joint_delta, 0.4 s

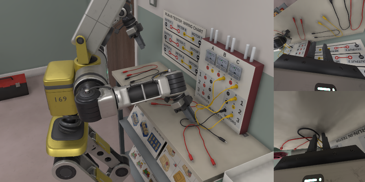R joints 96 -9 -121 78 71 -85 132, 494 6 17, 49 -41 -77, 64 77 0, 17. L joints 145 105 -104 128 100 -101 10, 312 387 244, 44 -15 -88, 31 95 0, 23. Torso joints 343. Base. Camera 111 -972 798, 10 85 -52, 99 -13 -1

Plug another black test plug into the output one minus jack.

R497501497500496503501483 B500500500
